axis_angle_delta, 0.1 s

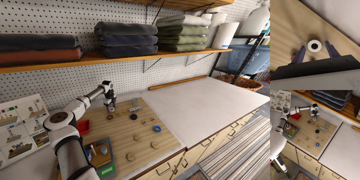R 867 -78 28, 0 0 -100, 71 -70 0, 68. Base. Camera 253 -35 556, 79 -33 -51, -39 -92 0

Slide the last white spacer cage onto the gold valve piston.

position: 0.0 0.0 -0.3; rotation: 0.12 -0.99 -0.06 0.1; gripper: 3.1
base: 0.0 0.0 0.0
